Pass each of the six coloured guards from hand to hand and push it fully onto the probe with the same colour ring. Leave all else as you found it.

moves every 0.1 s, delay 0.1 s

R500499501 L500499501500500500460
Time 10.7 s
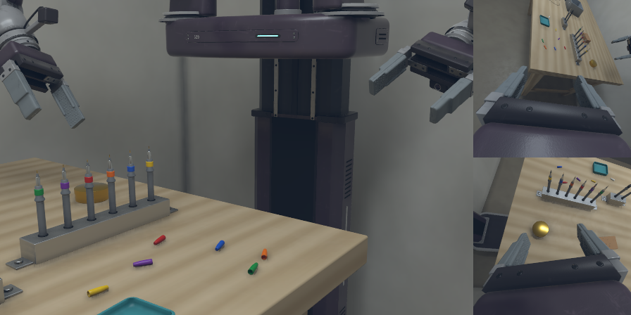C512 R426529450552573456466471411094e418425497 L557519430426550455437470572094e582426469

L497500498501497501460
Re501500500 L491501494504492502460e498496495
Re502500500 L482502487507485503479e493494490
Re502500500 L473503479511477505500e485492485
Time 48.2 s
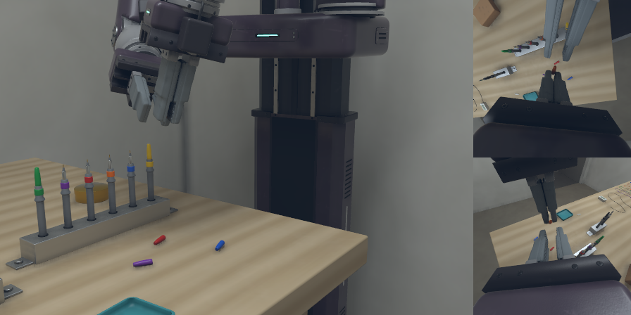C512 R472522413527541413411476461020e462437496 L476521403473596504589524539006e517416441

hold
R501499500 L500499501
R502499498
R503500495
R503500493
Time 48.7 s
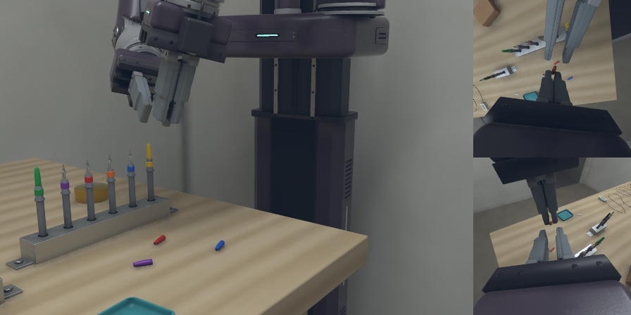C512 R472522412527541413411476461020e462437495 L476521403473596504589524539006e517416441

R503499493
R503498494
R503499497
R502499498
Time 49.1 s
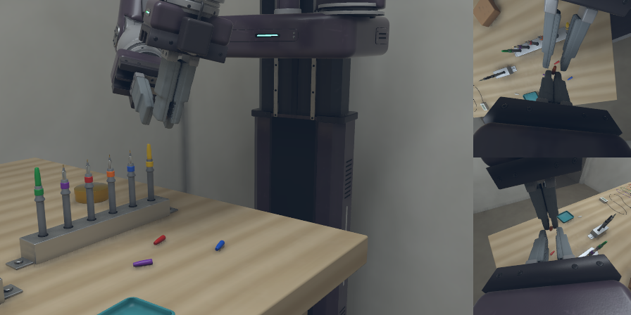C512 R474522408527541413411476461020e463438494 L476521403473596504589524539006e517416441

hold
hold
R500498501500500501480
hold
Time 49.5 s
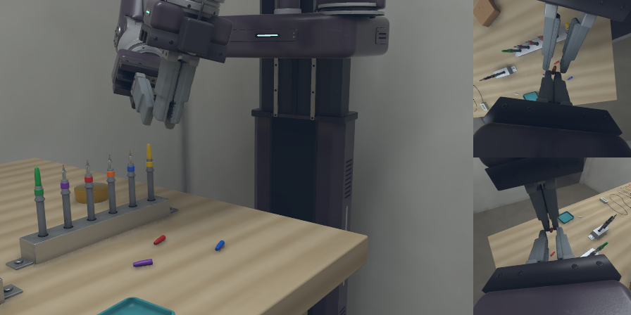C512 R474522408527541413411476461020e463438493 L476521403473596504589524539006e517416441

R500499501500500500500
hold
hold
hold
L500499501500500500528
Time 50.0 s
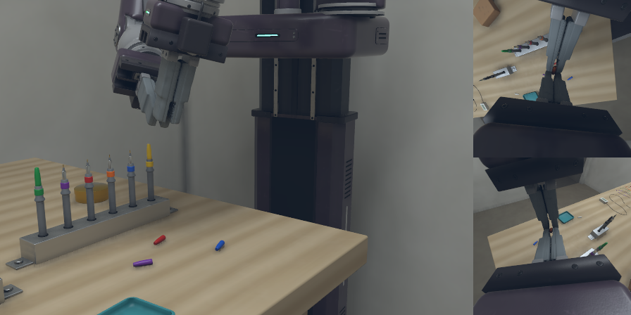C512 R474522408527542413411476461006e463438493 L476521403473596504589524539006e517416441

hold
hold
hold
L501498500
R500499502 L503496497
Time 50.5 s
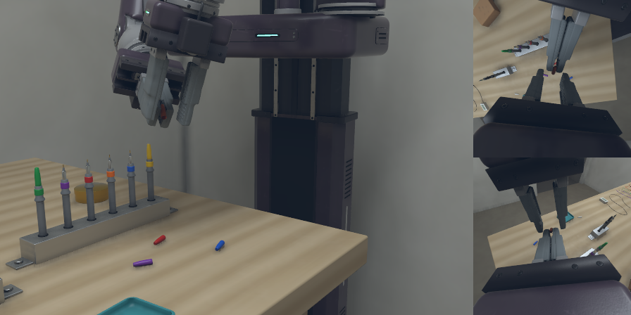C512 R474522408527542413411476461006e463438493 L476521403473596504589523539034e517416441

R499499503501499499500 L505496494499497501500
R497500504502498497500 L507498491498492501500
R494501505505496495500 L508502491498484501500
R491502505509494494500 L507508494497476501500
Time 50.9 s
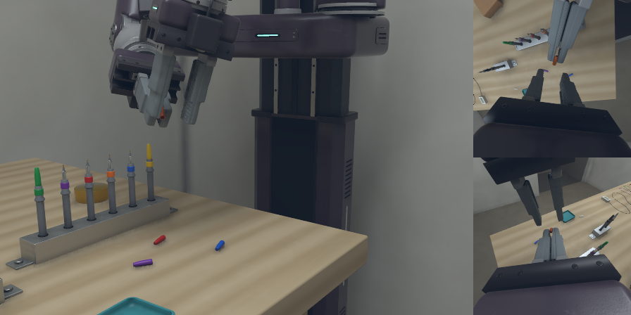C512 R473522409530543415411479459006e462438493 L478520399472596500585525546034e519416441

R489502505512492493500 L506512497497470502500
R487503506514491493500 L505514498497467503500
R486504506516490495500 L506515498497467504500
R486505506517490498500 L507516499497467505500
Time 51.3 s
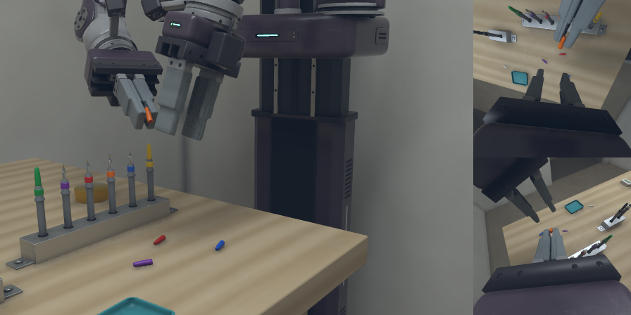C512 R468523411543553427415496447006e455435490 L480526397472595484557530576034e519416442

R486505506518491501500 L507516499498466506500
R486505507518492504500 L507516499498466507500
R485505507518493508500 L507515499499467508500
R485505507518494511500 L507515500499467508500
